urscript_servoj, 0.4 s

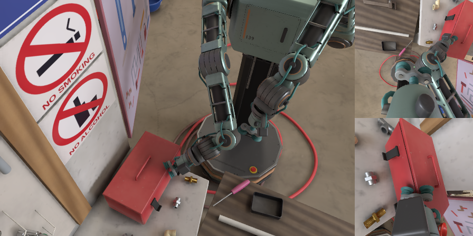R joints 90 -20 26 44 72 8 -32, 715 -151 112, 56 -64 -53, -2 -64 76, 40. L joints 147 -11 8 93 -15 -44 -158, 582 83 342, 12 -12 -99, -4 -99 12, 40. Torso joints 777. Camera 1156 114 1164, -52 -26 -81, -44 90 0
servoj([1.5676, -0.3418, 0.4604, 0.7608, 1.2540, 0.1315, -0.5586]) # right
rq_move(0) # right
servoj([2.5688, -0.1964, 0.1367, 1.6174, -0.2545, -0.7676, -2.7569]) # left
rq_move(0) # left
set_torso([0.777])

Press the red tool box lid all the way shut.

servoj([1.7754, -0.1922, 0.6866, 1.1044, 1.2524, 0.1892, -0.4143]) # right
servoj([2.5709, -0.1986, 0.1363, 1.6212, -0.2565, -0.7646, -2.7554]) # left
set_torso([0.779])
